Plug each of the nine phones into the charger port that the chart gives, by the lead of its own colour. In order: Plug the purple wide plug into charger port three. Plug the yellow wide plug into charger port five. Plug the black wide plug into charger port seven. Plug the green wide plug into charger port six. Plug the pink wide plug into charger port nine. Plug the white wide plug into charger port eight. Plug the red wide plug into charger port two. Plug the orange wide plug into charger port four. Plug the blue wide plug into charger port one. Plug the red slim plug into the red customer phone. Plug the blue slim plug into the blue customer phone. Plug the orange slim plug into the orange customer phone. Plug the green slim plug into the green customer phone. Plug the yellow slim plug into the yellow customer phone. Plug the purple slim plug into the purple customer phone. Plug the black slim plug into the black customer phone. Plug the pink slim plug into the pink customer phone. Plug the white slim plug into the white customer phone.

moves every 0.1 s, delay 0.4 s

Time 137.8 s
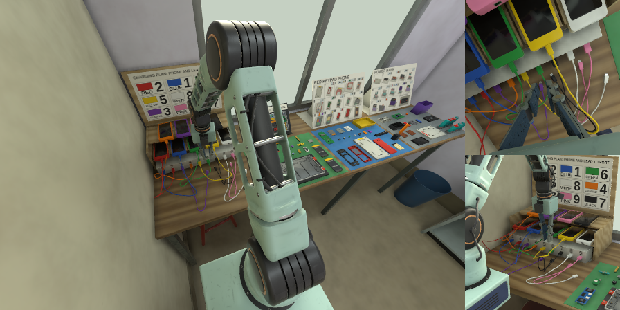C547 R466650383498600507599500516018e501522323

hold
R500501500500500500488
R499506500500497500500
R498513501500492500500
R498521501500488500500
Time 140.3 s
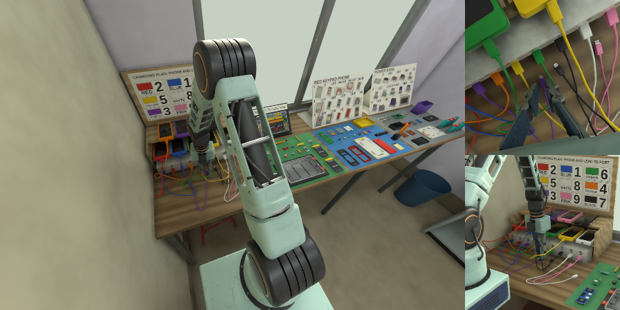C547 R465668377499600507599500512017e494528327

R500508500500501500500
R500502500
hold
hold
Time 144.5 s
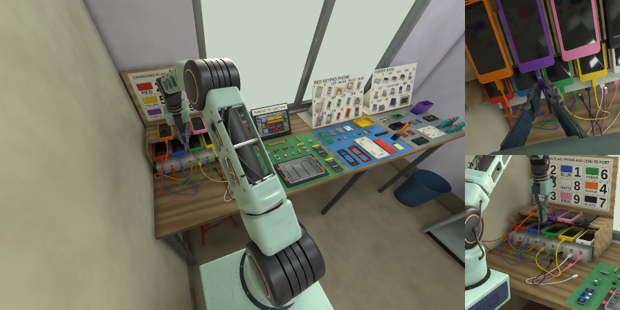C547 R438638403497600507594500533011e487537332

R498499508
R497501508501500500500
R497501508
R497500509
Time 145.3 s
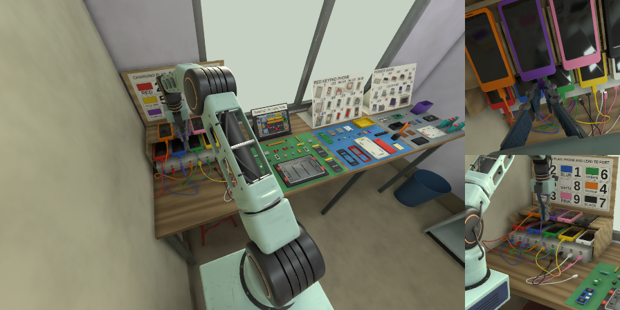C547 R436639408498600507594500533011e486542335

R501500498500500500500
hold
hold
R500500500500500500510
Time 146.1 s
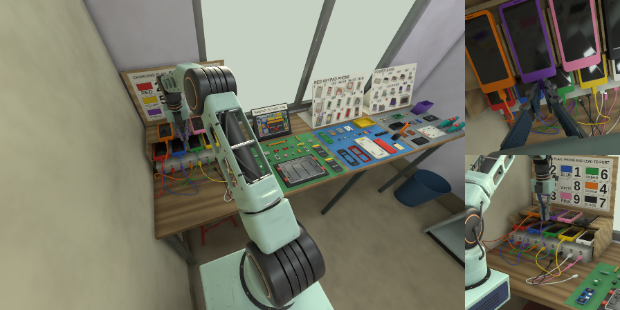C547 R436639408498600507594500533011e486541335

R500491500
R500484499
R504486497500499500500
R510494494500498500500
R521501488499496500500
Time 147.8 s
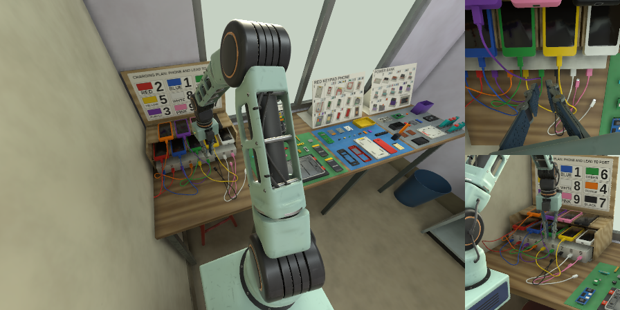C547 R470648387496600506582500557018e507522325

hold
R500500500500501500488
R500501499500504500500
R500502498500508500500
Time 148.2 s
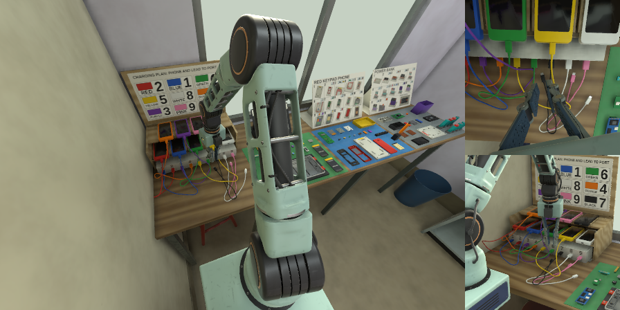C547 R475651384495600506580500560018e510521325

R500503497500510500500
R500502497500510500500
R500502497500509500500
R500503498500508500500
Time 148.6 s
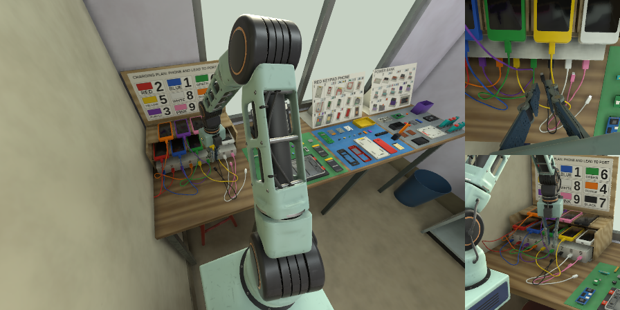C547 R475651384496600506581500558011e509521324

R501504499500506500500
R501507499500505500500
R500516499
R499526499
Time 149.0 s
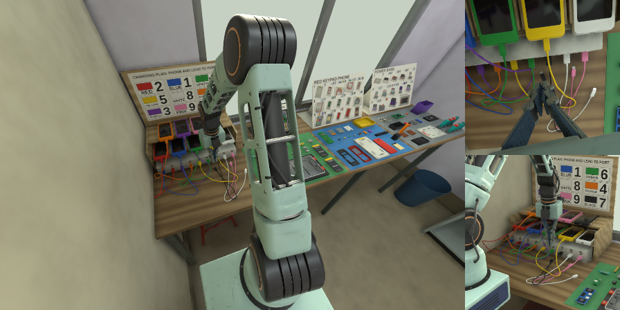C547 R475652383497600506589500545002e507520324

R500529500
R500526500
R500518500
R500510500500500500515
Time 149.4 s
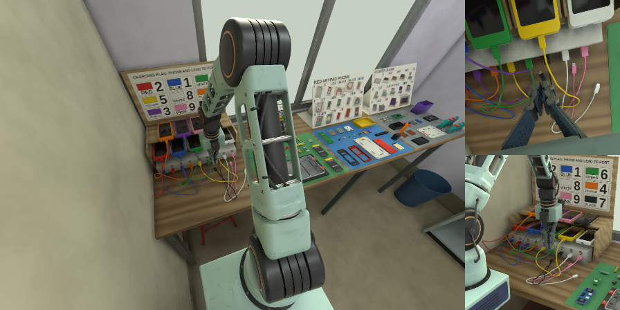C547 R475656382497600507592500538002e505522325

R500504500500498500500
R501501500500496500500
R501500500500495500500
R501500500500494500500
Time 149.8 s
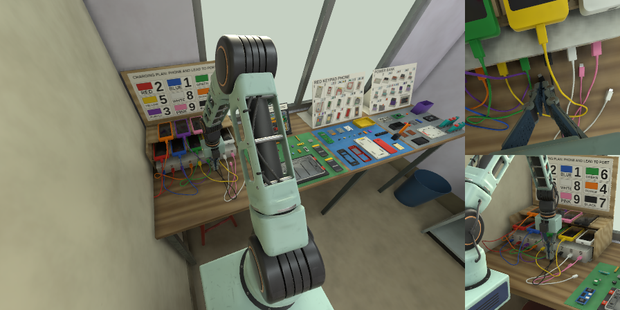C547 R475667382498600506592500539002e503528330

R500500500500494500500
R500500501500494500500
R500500501500494500500
R501500500500495500500
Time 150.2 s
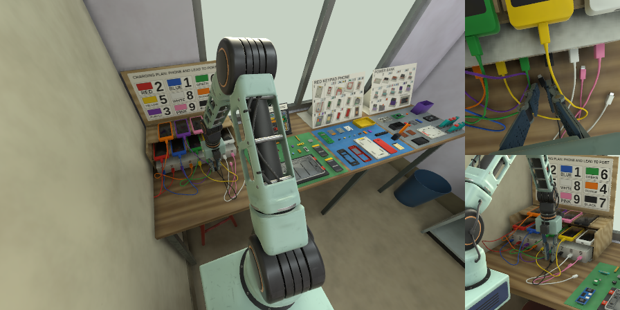C547 R475668382497600506590500543017e504528331

R501500500500495500500
R500500500500495500500
hold
hold
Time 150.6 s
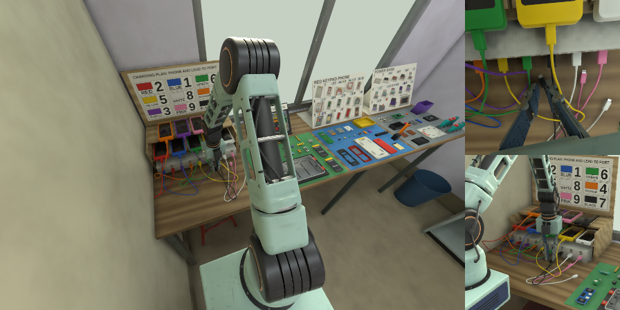C547 R475668382497600506586500550017e505529332

hold
R500500502
R500501502500499500500
R501505501
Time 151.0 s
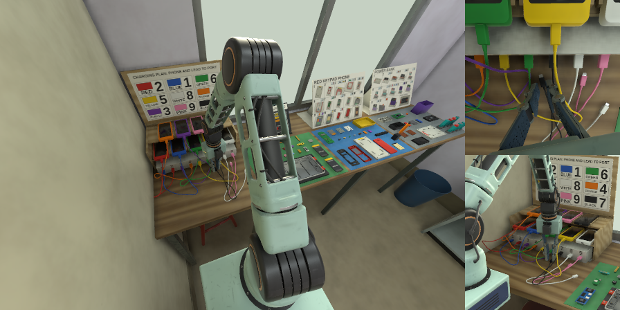C547 R476668382496600506582500557017e506529332

R501509501
R500507500
hold
hold
hold
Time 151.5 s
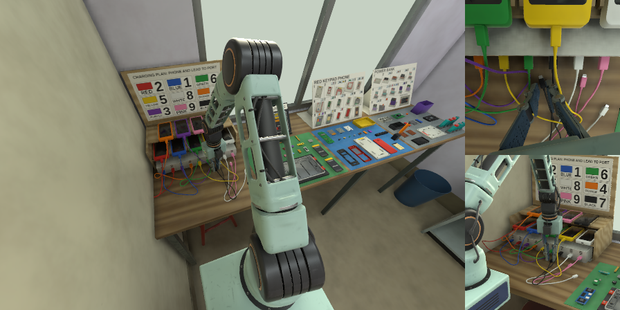C547 R476669383496600505582500557017e506530333

R500501500500500500483
hold
hold
hold
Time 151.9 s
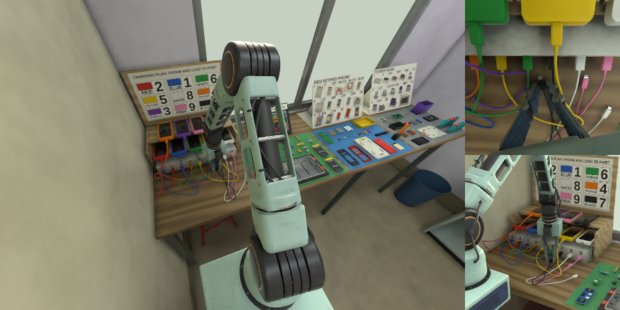C547 R476670383496600506582500557017e506531334

hold
hold
R499496499
R498493498
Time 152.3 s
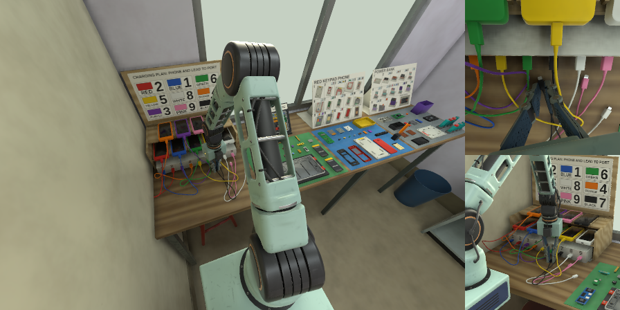C547 R476671383496600506582500557011e506531334

R497494496
R496495495
R497485497
R500472499
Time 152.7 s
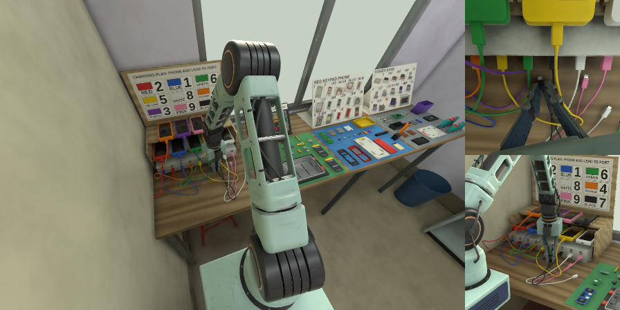C547 R475669382496600506582500557011e506530333

R501463500
R501462502499501500500
R501470509499502500500
R503480520500504500500
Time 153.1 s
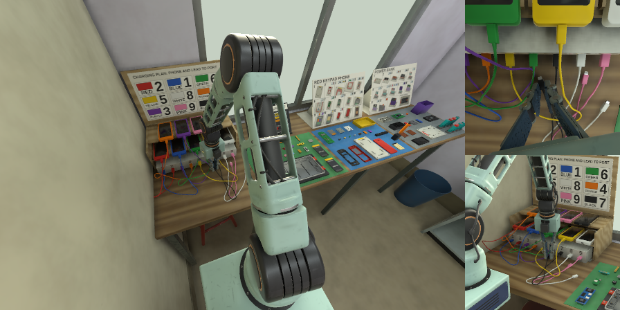C547 R474664381496600506582500557011e506527330

R505484534500508500500
R507485544500510500500
R508484550500511500500
R507484549501511501500
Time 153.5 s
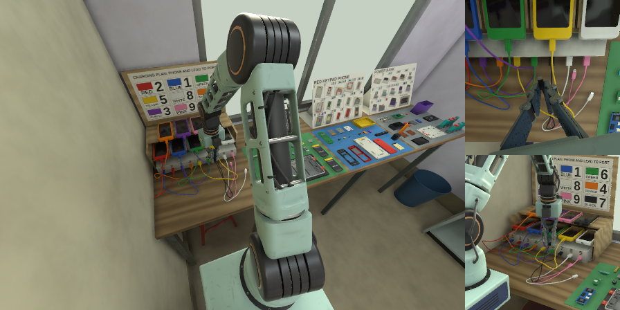C547 R475649384496600506583500556011e509520324

R506486542501510500500
R505489534501508500500
R501494523501504500500
R500498515
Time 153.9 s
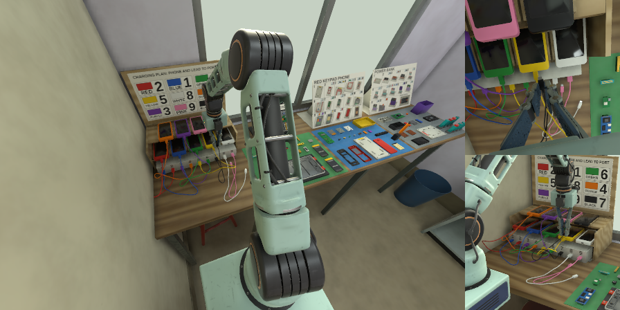C547 R478642403497600505591500542011e509526330

R499500507
R500500502501500500500
R500500500
hold
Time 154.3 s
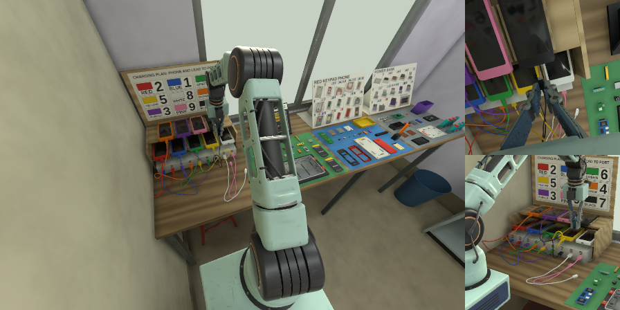C547 R479638417498600506594500533011e508533336

hold
hold
R499500503
R499500506
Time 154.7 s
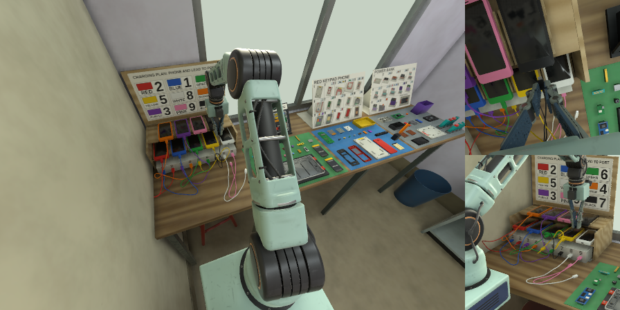C547 R479638418498600507594500533011e508534337

R498501507
R498500507
R498500508501500500500
R498500509
R497501509
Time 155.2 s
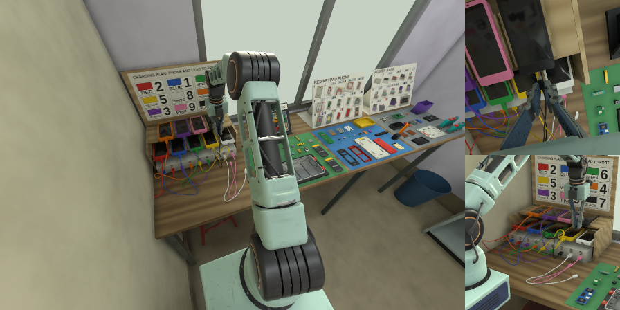C547 R479639419498600506594500533011e508536338

R496501510
R497501509
hold
R499501503
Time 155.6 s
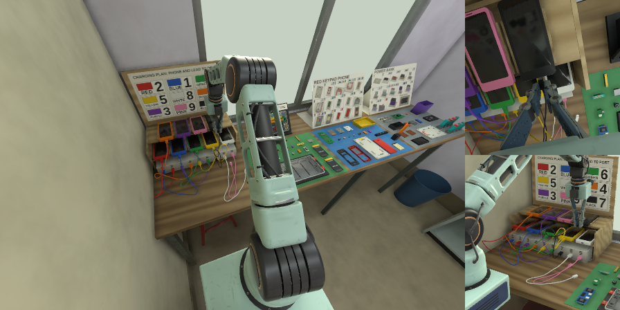C547 R478638423498600507594500533011e507538340

R500501500
R500501499
hold
hold
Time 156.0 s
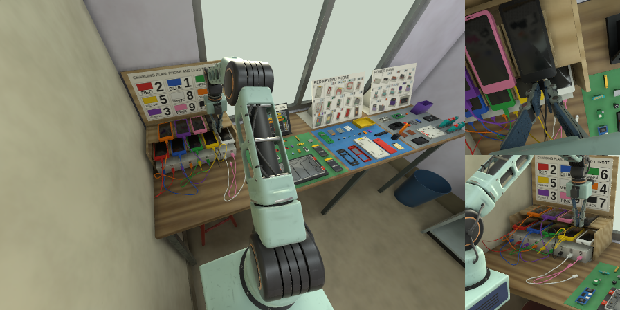C547 R477638424498600506594500533011e506541342

R500501500499500500510
R500501500499500500507
hold
hold
R501494499
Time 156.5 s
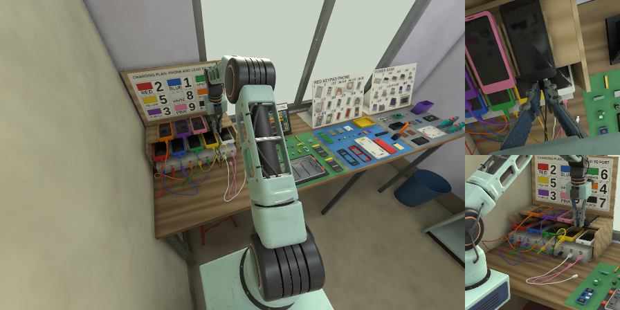C547 R477638423498600508594500533011e507539340

R502485498
R505481492500501500500
R510483483500502500500
R515486474500503500500e514471480
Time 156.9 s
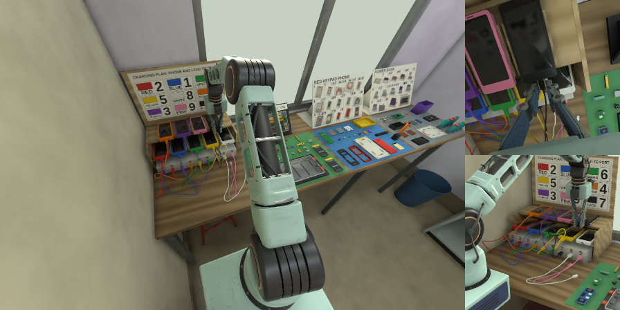C547 R477639423498600507594500533018e507540341

R519487468500504500500
R519490469499504500500
R515496475499503500500
R511506482
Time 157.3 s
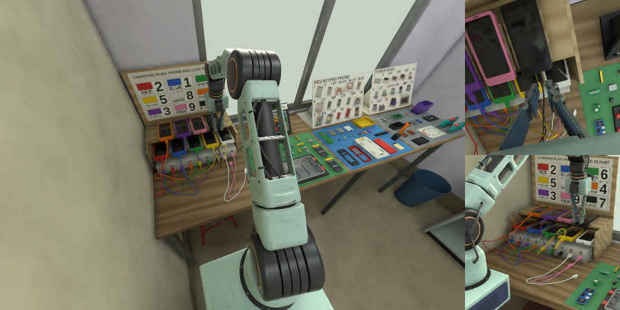C547 R480632419498600507595500532018e508533336

R508516487499501500500
R507527488
R508539485499502500500
R510546483
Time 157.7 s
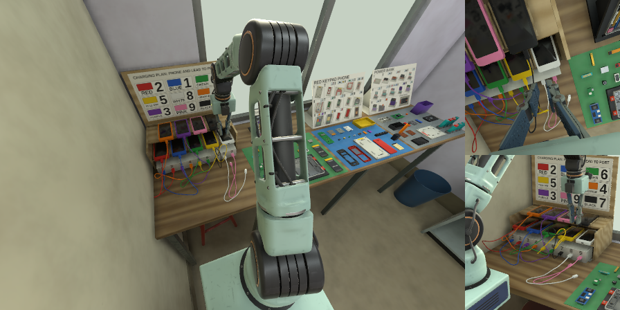C547 R487628407498600508596500527018e514521326

R510547483500502499500
R509541485
R506531488500501500500
R504518493
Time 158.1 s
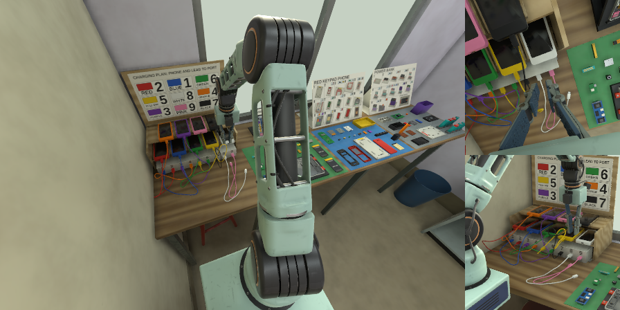C547 R491640400498600507597500525018e515521326

R502507497
hold
hold
hold
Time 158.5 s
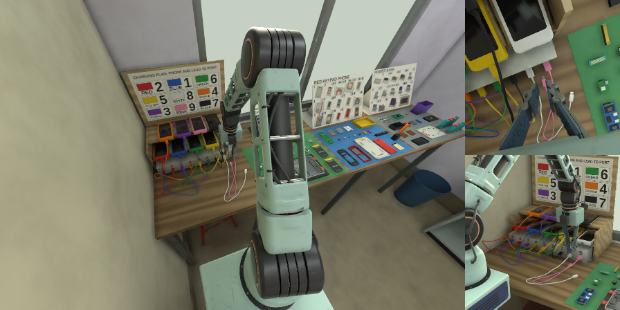C547 R495658394499600506597500523018e514525330

R501502498500501500488
R502505495
R501508494
R501509495
R500513498
